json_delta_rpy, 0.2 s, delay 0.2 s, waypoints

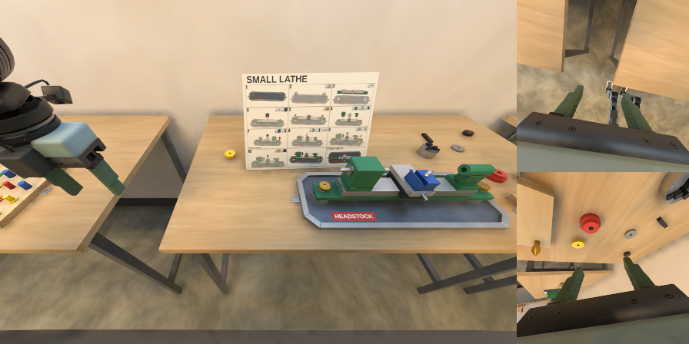R 586 -766 145, 46 -51 -73, 77 64 3, 72. L 396 298 192, 1 0 -100, 1 -100 0, 69. Base. Head 0 46. Camera 198 0 441, 69 0 -72, 0 -100 0

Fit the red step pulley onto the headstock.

{"right": {"position": {"x": 10.0, "y": -30.0, "z": -70.0}, "rotation": {"roll": -2.2, "pitch": -1.0, "yaw": 2.8}}, "left": {"position": {"x": -0.3, "y": -0.5, "z": 0.3}, "rotation": {"roll": -0.3, "pitch": 0.1, "yaw": -0.4}}, "base": {"forward": -0.4, "left": 0.6, "turn_left": 0.0}, "head": {"pan": -0.6, "tilt": 0.0}}
